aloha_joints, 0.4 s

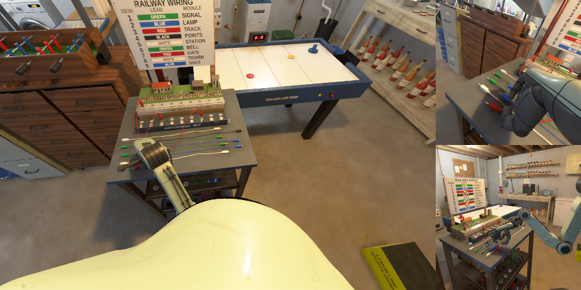R joints -47 8 128 6 -90 19, 392 417 35, -10 31 -95, 81 58 11, 9, tips 22 36 129, 24 77 130, 8 52 89, -13 49 80. Torso joints 548. Base. Camera 101 14 668, 57 12 -81, 20 -98 0
[-0.816, 0.136, 2.237, 0.106, -1.572, 0.335, 0.08, 0.022, 0.036, 0.129, 0.024, 0.077, 0.130, 0.008, 0.052, 0.089, -0.013, 0.049, 0.080, 0.548, 0.000, 0.000, 0.000]

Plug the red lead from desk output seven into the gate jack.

[-0.900, 0.096, 2.186, 0.006, -1.478, 0.431, 0.07, 0.022, 0.037, 0.128, 0.024, 0.076, 0.131, 0.008, 0.052, 0.089, -0.013, 0.049, 0.079, 0.548, 0.000, 0.000, 0.000]
